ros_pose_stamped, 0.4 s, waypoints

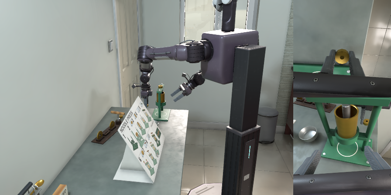R 382 124 138, 36 74 -57, 90 -44 -1, 93. L 557 242 51, 0 0 -100, 72 -70 0, 27. Base. Camera -1018 1195 809, 80 -49 -36, -53 -85 -3
right_pose: {position: {x: 0.3816, y: 0.1239, z: 0.1377}, orientation: {x: -0.753, y: -0.468, z: -0.391, w: 0.246}}
right_gripper: {position: 0.0928}
left_pose: {position: {x: 0.5569, y: 0.2418, z: 0.0511}, orientation: {x: 0.921, y: 0.390, z: -0.001, w: 0.001}}
left_gripper: {position: 0.0269}
base: {forward: 0.0000, left: 0.0000, turn_left: 0.000}

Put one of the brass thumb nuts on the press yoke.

right_pose: {position: {x: 0.3813, y: 0.1240, z: 0.1378}, orientation: {x: -0.753, y: -0.468, z: -0.391, w: 0.246}}
left_pose: {position: {x: 0.5446, y: 0.2901, z: 0.1254}, orientation: {x: 0.811, y: 0.584, z: 0.000, w: 0.000}}
left_gripper: {position: 0.0000}
base: {forward: 0.0000, left: 0.0001, turn_left: 0.000}
